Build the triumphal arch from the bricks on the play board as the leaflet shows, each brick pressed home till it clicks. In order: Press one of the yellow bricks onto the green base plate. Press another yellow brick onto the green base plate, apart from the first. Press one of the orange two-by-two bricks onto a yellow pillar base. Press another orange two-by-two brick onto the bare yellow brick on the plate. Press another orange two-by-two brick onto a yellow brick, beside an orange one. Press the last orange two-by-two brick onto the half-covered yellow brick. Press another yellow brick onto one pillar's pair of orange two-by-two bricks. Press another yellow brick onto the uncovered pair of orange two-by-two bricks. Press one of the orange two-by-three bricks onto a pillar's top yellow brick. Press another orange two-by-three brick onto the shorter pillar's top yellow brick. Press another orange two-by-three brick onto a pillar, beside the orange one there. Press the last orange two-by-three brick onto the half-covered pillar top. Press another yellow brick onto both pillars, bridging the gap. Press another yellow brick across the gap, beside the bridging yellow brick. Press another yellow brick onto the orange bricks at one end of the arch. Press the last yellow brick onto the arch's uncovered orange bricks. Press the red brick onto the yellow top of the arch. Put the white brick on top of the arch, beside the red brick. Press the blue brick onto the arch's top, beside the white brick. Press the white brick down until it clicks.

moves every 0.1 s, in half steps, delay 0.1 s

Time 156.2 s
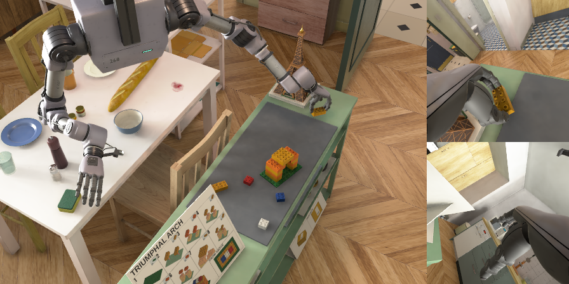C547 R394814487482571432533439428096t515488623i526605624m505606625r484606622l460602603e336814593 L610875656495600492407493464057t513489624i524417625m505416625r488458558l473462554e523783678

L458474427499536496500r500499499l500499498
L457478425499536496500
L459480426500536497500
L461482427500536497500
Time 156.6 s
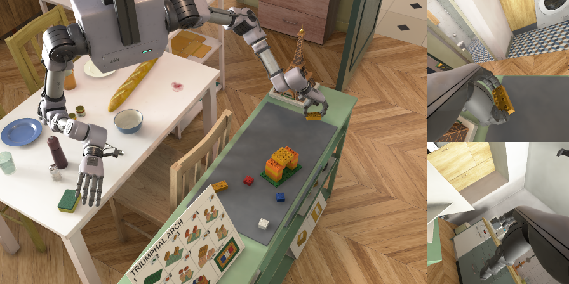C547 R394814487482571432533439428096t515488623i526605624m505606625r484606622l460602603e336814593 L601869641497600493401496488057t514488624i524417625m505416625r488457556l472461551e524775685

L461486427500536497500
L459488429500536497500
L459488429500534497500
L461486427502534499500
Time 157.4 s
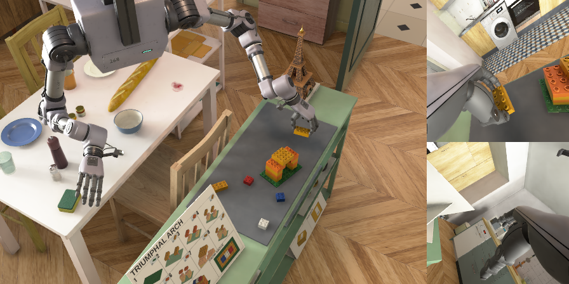C547 R394814487482571432533439428096t515488623i526605624m505606625r484606622l460602603e336814593 L583862609499600498409500542057t514488624i524417625m505416625r488457556l472461551e521780683

L461482427502534499500
L462482429502534499500t507453485l500499500
L464484435502532499500
L469486446502528499500
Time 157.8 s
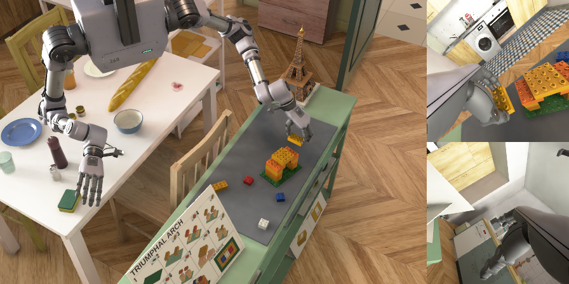C547 R394814487482571432533439428096t515488623i526605624m505606625r484606622l460602603e336814593 L576859595500600499421501561057t514488624i524417625m505416625r488457556l472461551e519786680

L477488460503520500500
L486492473500514500500
L492498486
L498504497500502500500
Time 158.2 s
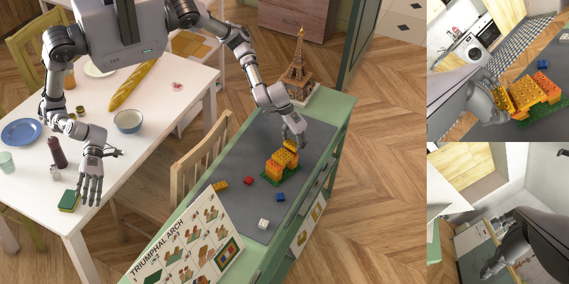C547 R394814487482571432533439428096t515488623i526605624m505606625r484606622l460602603e336814593 L570856586500600500432500573057t515489624i524417625m505417625r488457556l472460551e517791676

L500504500
hold
hold
L501504502497500502500
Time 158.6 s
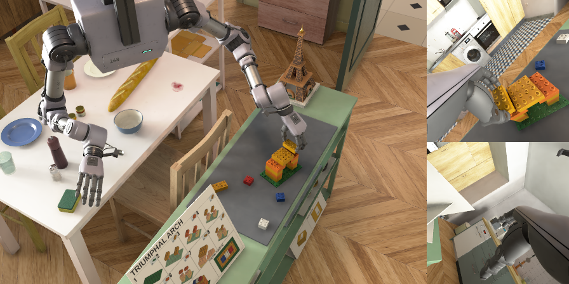C547 R394814487482571432533439428096t515488623i526605624m505606625r484606622l460602603e336814593 L570857586500600500432500574057t515489624i524417625m505417625r488457556l472460551e516792675

L502508503495502503500
L502514503
L501520502
L498522497
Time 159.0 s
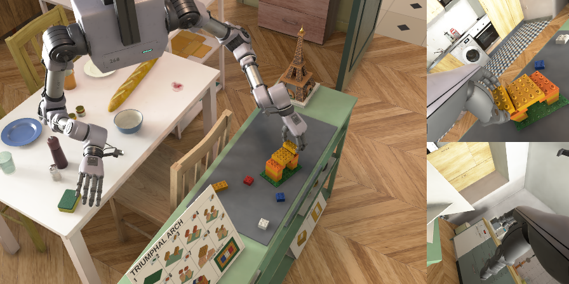C547 R394814487482571432533439428096t515488623i526605624m505606625r484606622l460602603e336814593 L570859586499600498433501574057t515489624i524417625m505417625r488457556l472460551e516791675

L498518497
L499512498
L498506501
L497504502
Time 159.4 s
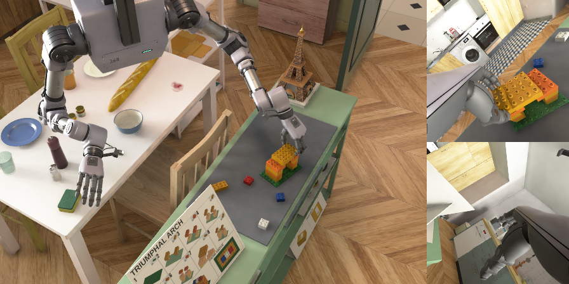C547 R394814487482571432533439428096t515488623i526605624m505606625r484606622l460602603e336814593 L570862586499600498433501574057t515489624i524417625m505417625r488457556l472460551e513795673

hold
hold
L497502500
L500502497501500502500
L503502498
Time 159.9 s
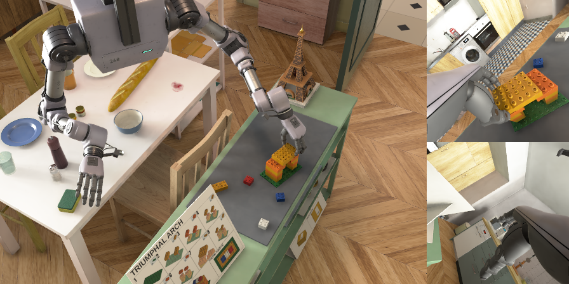C547 R394814487482571432533439428096t515488623i526605624m505606625r484606622l460602603e336814593 L570862586499600498433501574057t515489624i524417625m505417625r488457556l472460551e513795673

L503502500
L501504504
L498506504
L498512504t504453485
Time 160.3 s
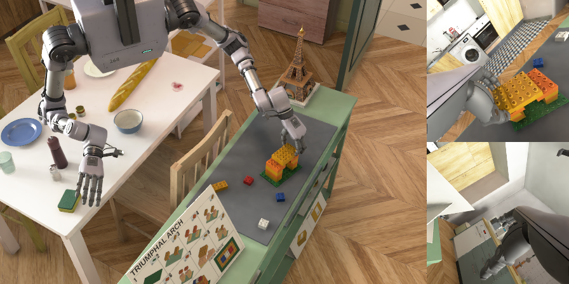C547 R394814487482571432533439428096t515488623i526605624m505606625r484606622l460602603e336814593 L570863586498600498433501574057t516489624i524417625m505417625r488457556l472460551e513795673

L496518505501498502500
L493524507502498503500
L493530510
L494532512502498503500
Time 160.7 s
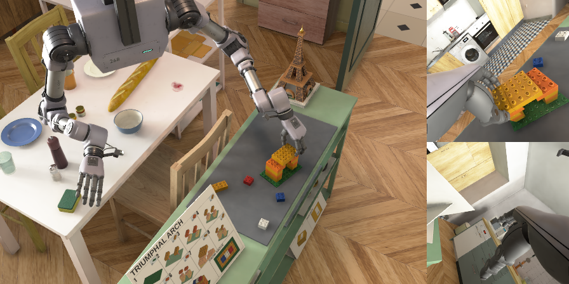C547 R394814487482571432532439428096t515488623i526605624m505606625r484606622l460602603e336814593 L570864586498600498433500574057t515489624i524417625m505417625r488457556l472460551e513796673

L492530513
hold
L492530513
hold
L493528510t503463492i499518498m500517497
L495514506501500502500t501487499i500506500m500506500
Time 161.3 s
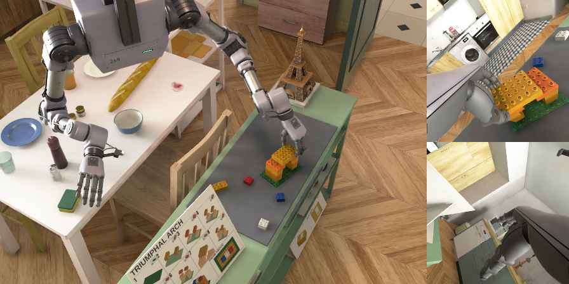C547 R394814487482571432532439428096t515488623i526605624m505606625r484606622l460602603e336814593 L570864586498600498433501574057t515489624i524417625m505417625r488457556l472460551e512796673

L498502501500500500500t500501500i500499500m500500501
L500500500m500499500
L500498500
Lt500500499i500499500
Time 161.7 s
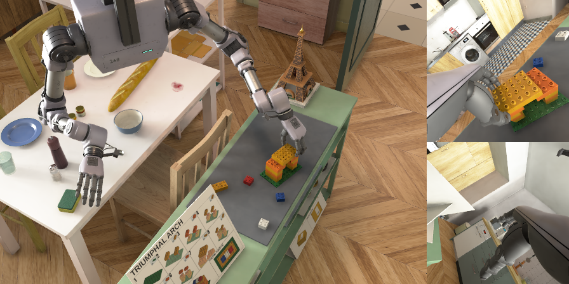C547 R394814487482571432533439428096t515488623i526605624m505606625r484606622l460602603e336814593 L570864586498600498433501574061t515491624i524415625m505415625r488457556l472460551e513796673

L500496500t500502500i500498500m500498500
L500490500t500506500i501494500m500494500r500501503l500501502
L499484498t500509500i501491500m500490500r500502506l501502505
L493478497500506500500t500508500i501490500m500489500r500503507l501502506
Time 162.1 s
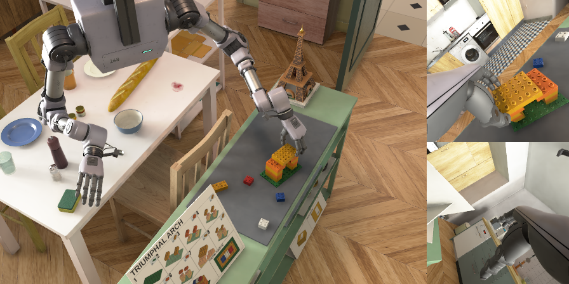C547 R394814487482571432533439428096t515488623i526605624m505606625r484606622l460602603e336814593 L570863586498600498433500574066t515494624i524412625m505413625r488458557l472460551e514795673

L483476493500512500500m500493500r500501505l500501505
L470478489500522500500t500502500i500498500m500498500r500500504l500500504
L461482483499530498500i500501500m500501500l500500502
L453490482499534498500t500499500i500503500m500503500r500500502
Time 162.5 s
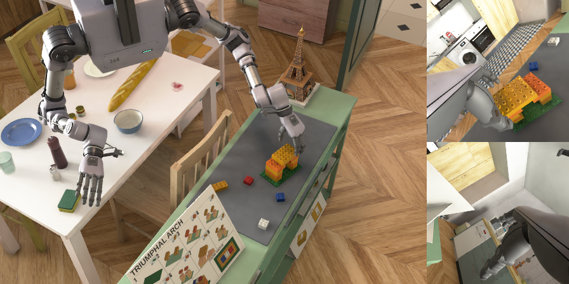C547 R394814487482571432533439428096t515488623i526605624m505606625r484606622l460602603e336814593 L567858584498600498439501579084t515502624i525403625m505403625r489460564l473462558e516791676

L449496480500536500500
L448502478500538500500
L449506477500538500500
L448512478500538500500
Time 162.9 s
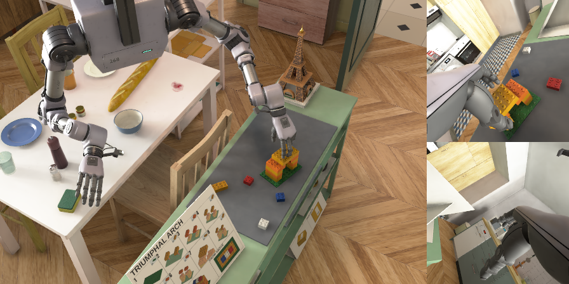C547 R394814487482571432533439428096t515488623i526605624m505606625r484606622l460602603e336814593 L556857580499600498463501593081t515501624i525406625m505405625r489460566l473462559e515792676

L445518478500540500500
L448520478500538500500
L448522478500538500500
L448524478500538500500
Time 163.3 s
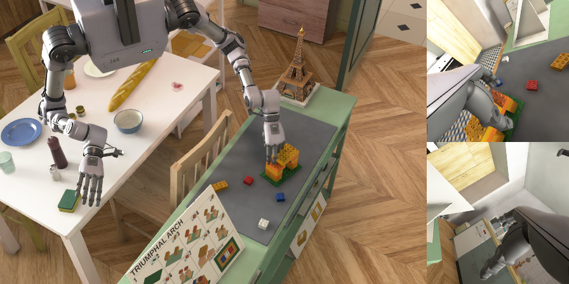C547 R394814487482571432533439428096t515488623i526605624m505606625r484606622l460602603e336814593 L545860575499600499490501599080t515501624i525406625m505405625r489460566l473462559e511797673

L448524478500540500500
L448522478500540500500
L448520478500538500500
L446520479500538500500
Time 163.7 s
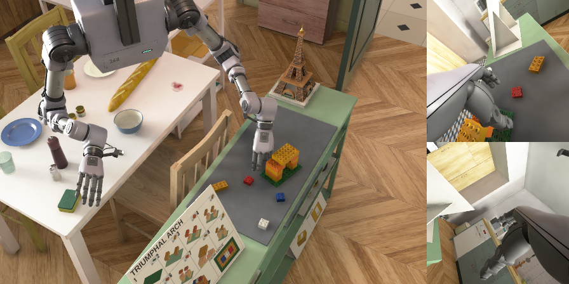C547 R394814487482571432533439428096t515488623i526605624m505606625r484606622l460602603e336814593 L534865571499600499519501598080t515501624i525406625m505405625r489460566l473462559e505804666

L448520478502540499500
L448518478502540499500
L447516477500540500500
L448514478500538500500
